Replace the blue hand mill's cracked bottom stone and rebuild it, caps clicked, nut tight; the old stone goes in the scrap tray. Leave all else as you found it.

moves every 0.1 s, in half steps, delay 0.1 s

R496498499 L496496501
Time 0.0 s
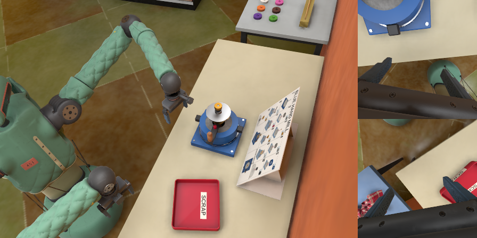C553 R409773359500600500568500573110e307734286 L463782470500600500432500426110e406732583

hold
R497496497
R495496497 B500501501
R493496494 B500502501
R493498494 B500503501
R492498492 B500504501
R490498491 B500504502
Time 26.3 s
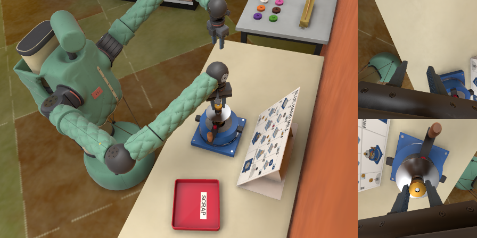C553 R511768464500600500403500474035e410745395 L518757555500600500559500419044e463718668

R496496499500384500500e512516509
R496496499500384500500
R494496499500386500500
R494496499500388500500e512516509
R496496499500394500500
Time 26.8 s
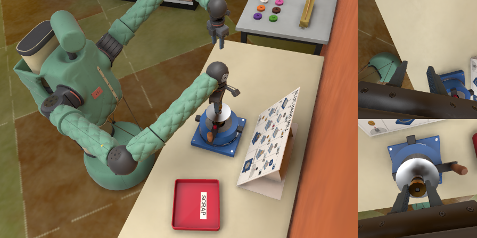C553 R511768464500600500474500403035e411748395 L518757555500600500559500419044e463718668

R496496499500432500500
R496496499500474500500
hold
hold
R494496499498500500511
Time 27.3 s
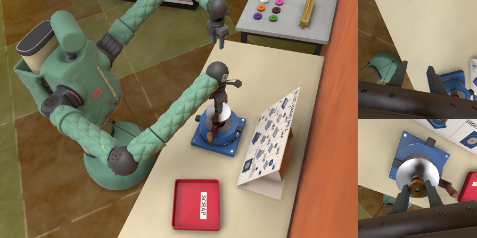C553 R511768464500600500525500403035e411750395 L518757555500600500559500419044e463718668

hold
hold
R494496499500502500500
R498498500500510500500e504492507
R500498500500546500500e492442508
R498496500500588500500e484426506
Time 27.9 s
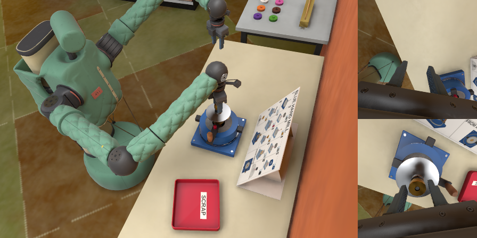C553 R511768464500600500523500403046e411749395 L518757555500600500559500419044e463718668

R495494497500610500500e492450508
R496498499500614500500
R499498498500614498500e504488509
R499498498500614498500
R496496499500614500500e504484511
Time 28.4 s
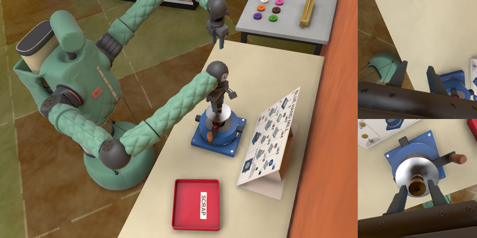C553 R511768464500600500435500424046e407735395 L518757555500600500559500419044e463718668

R496496501500614500500
R498494501500616500500e505482514
R498498500500616500500
R499496498500616500500e503480513
R497498497500616498500
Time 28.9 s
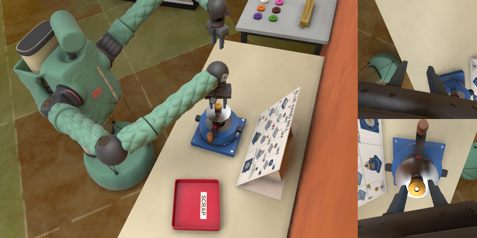C553 R511767464499600500401500517046e405729396 L518757555500600500559500419044e463718668

R496496499500616498500e502482511
R496498499500612500500
R498496500500616500500e503480515
R498496500500616500500
R498494500500614500500e502478517
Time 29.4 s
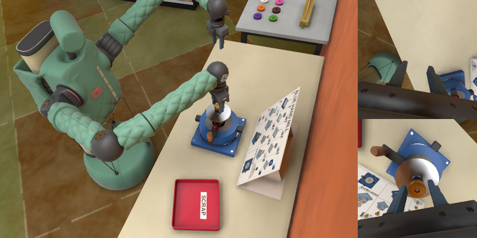C553 R511768464500600500475500597046e403721398 L518757555500600500559500419044e463718668

R496498499500616500500
R496496499500614498500e502476517
R496498499500616498500
R496494499500614500500e503474521
R496498499500614500500
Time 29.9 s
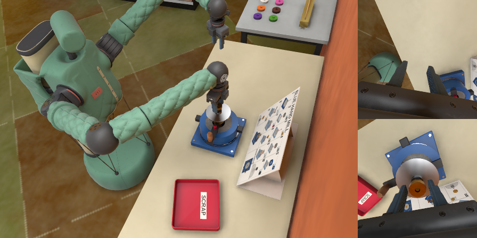C553 R511767464500600500564500577046e401714400 L518757555500600500559500419044e463718668

R498496500500614500500e504472526
R498498500500614498500
R498496500500614498500e504470528
R497496497500606500500
R497496497500566500500
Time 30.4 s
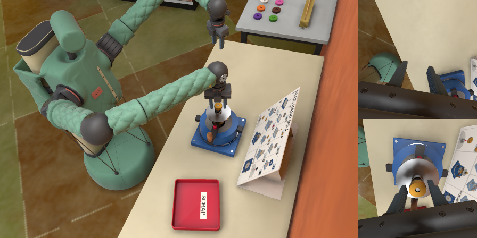C553 R511768464500600500598500483046e398705405 L518757555500600500559500419044e463718668

R496498499500526500500
hold
R498496500500500500475
hold
hold
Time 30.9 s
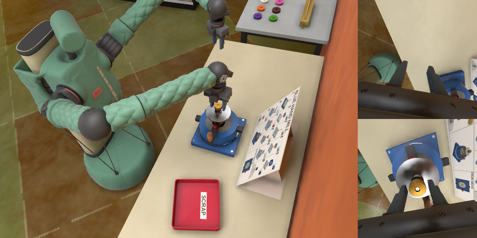C553 R511768464500600500589500454046e397702406 L518757555500600500559500419044e463718668

hold
hold
hold
R496498499500492500500
R496498499500452500500e517524498
R496498499500410500500
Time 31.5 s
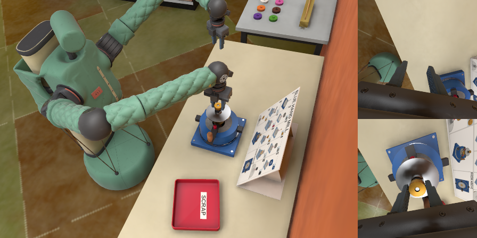C553 R511767464500600500590500456035e398702406 L518757555500600500559500419044e463718668

R496498499500388500500e524546487
R496498499500386500500
R496498501500384500500e523548489
R496498501502386500500
R496498501502386500500e522544493
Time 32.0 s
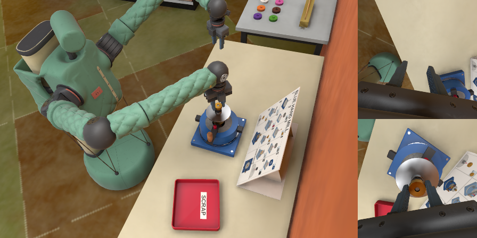C553 R511767464500600499589500546035e400711402 L518757555500600500559500419044e463718668

R496498499502384500500
R496498499500382500500e522542495
R494498499500382502500
R494498499500382502500e523540499
R494498499500382502500
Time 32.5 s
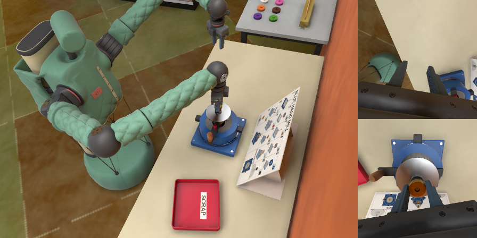C553 R511767464500600500506500600035e402719398 L518757555500600500559500419044e463718668

R494498499500384502500e520538501
R494498499500386502500
R496498499500386502500e521534505
R496498499500382500500
R496498499500386500500e518530504
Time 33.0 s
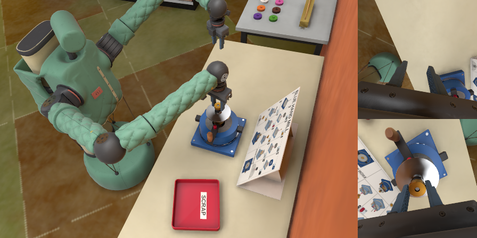C553 R511767464500600500416500555035e405727396 L518757555500600500559500419044e463718668

R496498499500384502500
R496498499500384500500e518530504
R496498499500384500500
R496498499500386502500e517528506
R496498499500384502500
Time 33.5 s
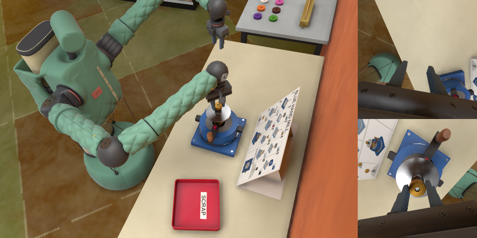C553 R511767464500600499410500455035e406733395 L518757555500600500559500419044e463718668

R496498499500386502500e517524508
R496498499500384502500
R496498499500384502500e517526508
R496498499500392502500
R496498499500432500500
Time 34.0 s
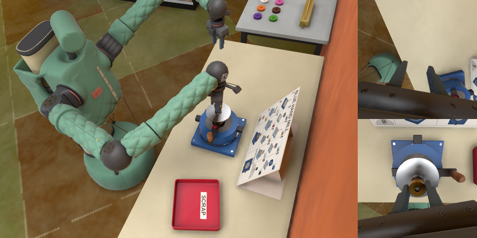C553 R511767464500600500494500400035e408738395 L518757555500600500559500419044e463718668

R496498499500472500500
hold
hold
R496498499500502500511
hold
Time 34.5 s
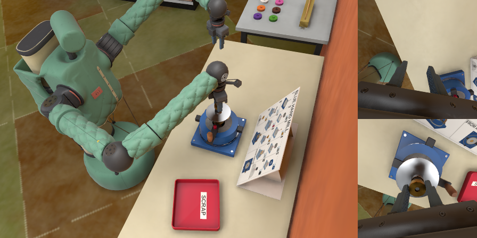C553 R511767464500600500525500403035e409740395 L518757555500600500559500419044e463718668

hold
R496496499500500500500
R498496500500508500500
R498496500500546500500e505484512
R498498500500588500500e491454510
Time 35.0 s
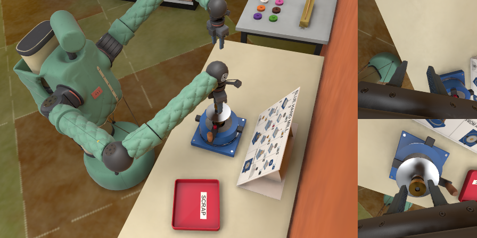C553 R511767464500600500519500402046e409740395 L518757555500600500559500419044e463718668

R496494499500610500500e493452513
R496494499500614498500
R499498498500616498500e504484511
R497500497500616500500
R496496499500616500500e503480513
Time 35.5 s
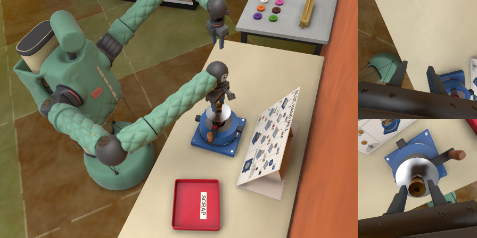C553 R511767464500600500428500430046e405730396 L518757555500600500559500419044e463718668

R496496499500616500500
R498494500500614500500e505480515
R498498500500616500500
R496496499500616500500e505480515
R496496499500612500500
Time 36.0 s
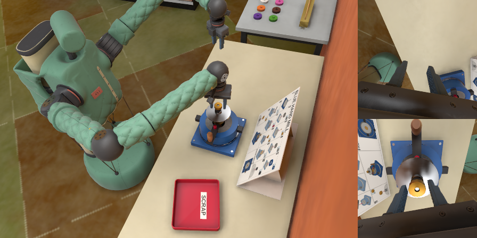C553 R511767464500600500404500529046e403723397 L518757555500600500559500419044e463718668

R496496499500610498500e505482515
R498498500500608498500e507494512
R498496500500608500500
R496498499500610500500e508488516
R497496497500616500500e504476519
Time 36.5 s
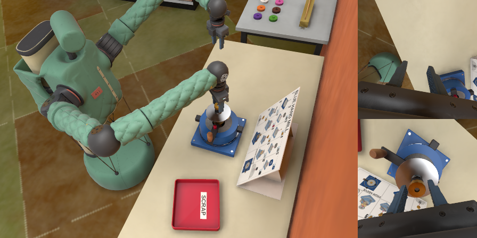C553 R511767464500600500473500596046e402718399 L518757555500600500559500419044e463718668

R496496499500612500500
R498496500500614498500e505476522
R498498500500616498500
R496496499500616500500e502470527
R496498499500616500500
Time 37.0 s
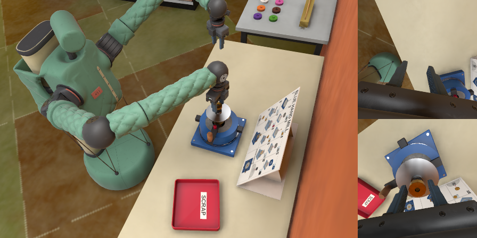C553 R511767464500600500569500572046e399709402 L518757555500600500559500419044e463718668

R498494500500616498500e503468530
R496496499500616498500
R496496499500616500500e504468534
R498498500500612500500
R498496500500576500500
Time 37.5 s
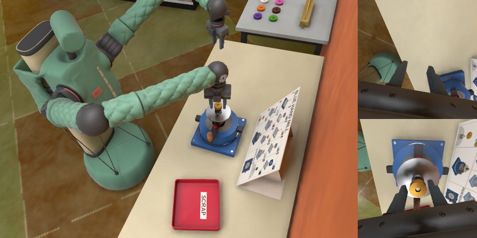C553 R511767464500600500597500476046e397698409 L518757555500600500559500419044e463718668

R497496497500534498500
R497498497
R497498497500500500476
hold
hold
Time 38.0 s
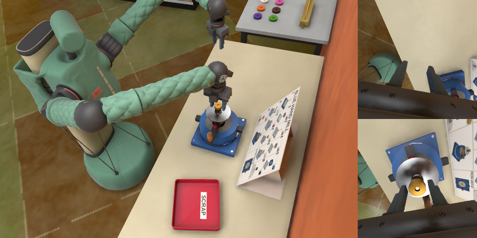C553 R511767464500600500588500453046e396695411 L518757555500600500559500419044e463718668

R498496501
hold
hold
R496496501500496500500e514508510
R496496501500462500500e516520500
R496496501500418500500
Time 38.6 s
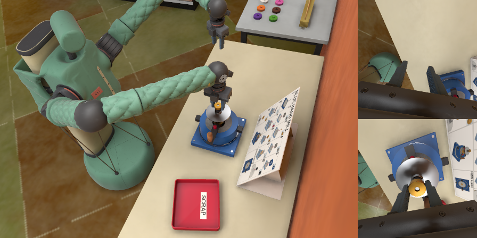C553 R511767464500600500589500454035e396695411 L518757555500600500559500419044e463718668

R496496501500392500500e525550479
R496496501502382500500
R496496501502384500500e525552481
R496496501502382500500
R496496501500384500500e526550488
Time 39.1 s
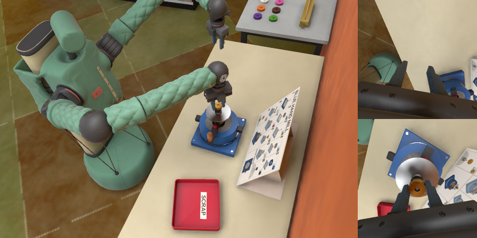C553 R511767464500600499591500541035e398704405 L518757555500600500559500419044e463718668

R494496501501384502500
R494496501501384502500e525546491
R494496501500384502500
R494496501500384500500e524542495
R494496501500382502500
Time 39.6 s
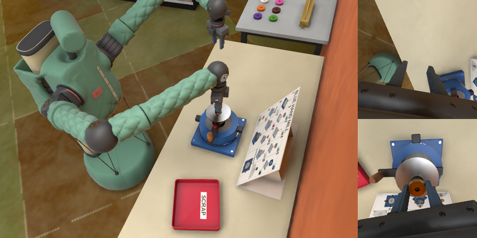C553 R511767464500600500511500599035e401714400 L518757555500600500559500419044e463718668

R494496499500384502500e523540499
R494496499500384502500
R494496499500384500500e521538499
R494496499500384500500
R495496497500384502500e518536500
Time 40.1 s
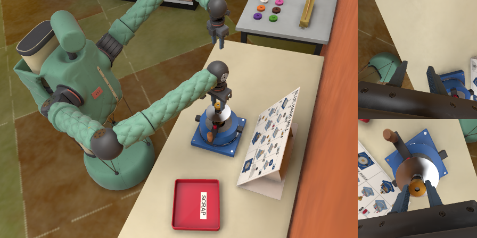C553 R511767464500600500419500559035e403722397 L518757555500600500559500419044e463718668

R495496497500382502500
R495496497500384500500e520534503
R497496497500384500500
R497496497500384502500e519530507
R497496497500384502500
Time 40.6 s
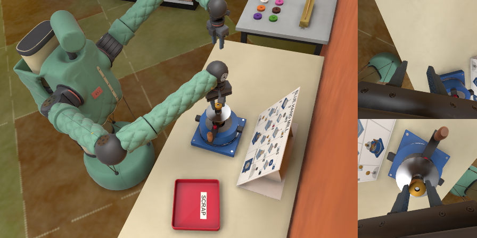C553 R511767464500600500409500459035e405730396 L518757555500600500559500419044e463718668

R497496497500382500500e519528507
R497496497500384500500
R497496497500384500500e517528506
R498496500500386500500
R498496500500424500500e516516510
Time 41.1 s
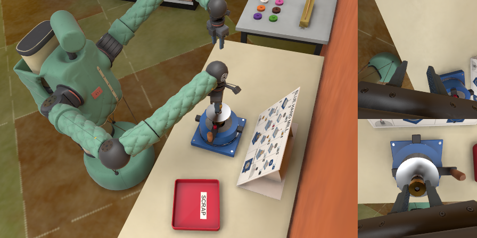C553 R511767464500600500500500400035e407737395 L518757555500600500559500419044e463718668

R498496500500466500500
hold
hold
R498496500500500500511
hold
hold
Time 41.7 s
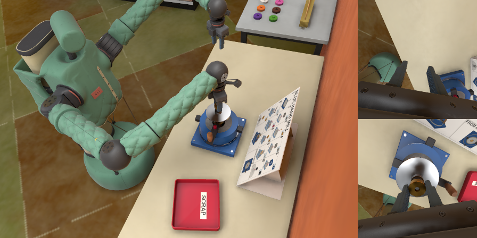C553 R511767464500600500525500403035e407737395 L518757555500600500559500419044e463718668

hold
R496496499500504500500
R496496499500538500500
R496498499500582500500e506494510
R496498499500608500500
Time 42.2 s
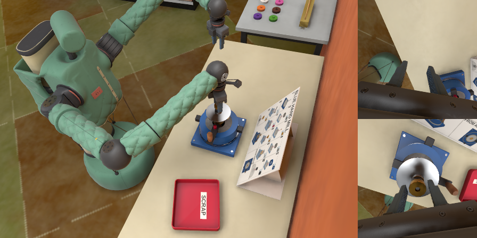C553 R511767464500600500515500401046e407737395 L518757555500600500559500419044e463718668

R497496497500614500500e505484512
R498496500500614500500
R498496500498614500500e505482514
R496500499500616500500
R497496497500616498500e502482511
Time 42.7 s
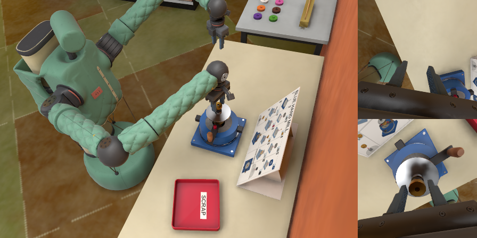C553 R511767464500600500424499435046e406731396 L518757555500600500559500419044e463718668

R497496497500614498500
R496496499500616500500e506480516
R496496501500616500500
R498496500500616500500e505478515
R498498500500616500500
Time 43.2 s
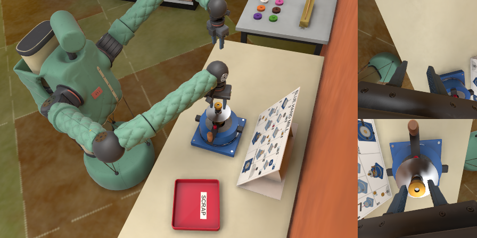C553 R511767464500600500406500534046e404724397 L518757555500600500559500419044e463718668

R499496498500614500500e502478517
R496498499500614498500
R496494499500616498500e502476517
R496496499500616500500
R496496499500616500500e503474521
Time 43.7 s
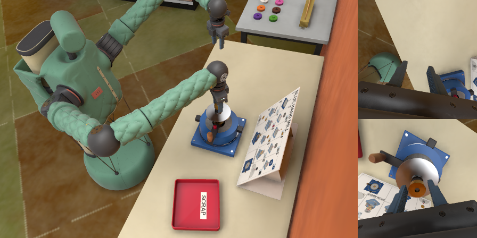C553 R511767464500600500482500598046e401717399 L518757555500600500559500419044e463718668

R498500500500614500500
R498496500500614498500e503472523
R498496500500614498500
R496494499500614500500e502470527
R496498499500614500500
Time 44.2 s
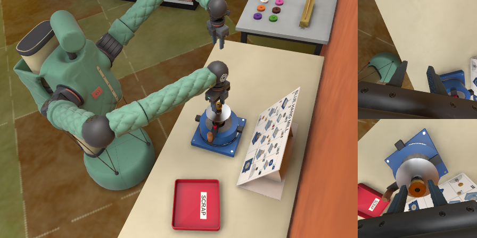C553 R511767464500600500577500564046e399707403 L518757555500600500559500419044e463718668

R497496497500618500500e503470531
R498496500500616498500
R498496500500612498500e504470534
R496498499500574500500
R497496497500532500500
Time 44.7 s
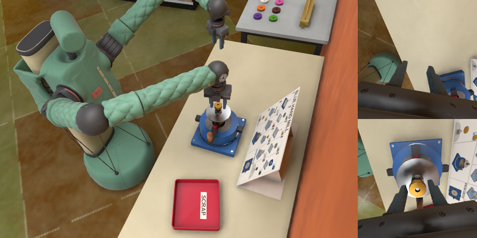C553 R511767464500600500594500466046e396697410 L518757555500600500559500419044e463718668

hold
R499498498500500500476
hold
R496496501
hold
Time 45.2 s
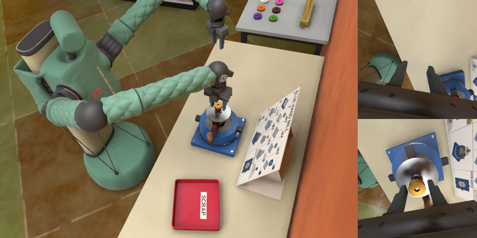C553 R511767464500600500588500453043e396696411 L518757555500600500559500419044e463718668

R496496499500496500500
R496496501500462500500
R496496501500418500500e522540485
R496496501500390500500
R496496501500384500500e525550481
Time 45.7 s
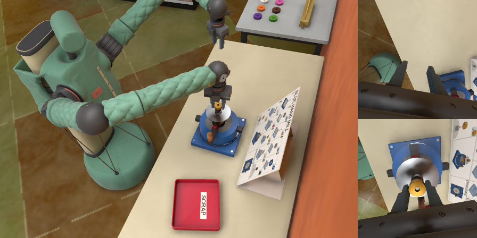C553 R511767464500600500598500479035e397699409 L518757555500600500559500419044e463718668

R496496501502382500500
R496496501502382500500e524550485
R496496501502386500500
R496496501502382500500e525548490
R494496501501382502500
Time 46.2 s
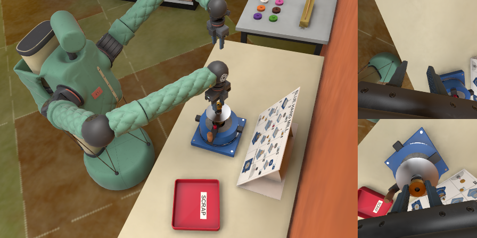C553 R511767464500600499568500574035e399709403 L518757555500600500559500419044e463718668

R494496501500384502500e524544493
R494496501500382502500
R494496501500384502500e523542497
R494496499500382502500
R494496499500386502500e522538501
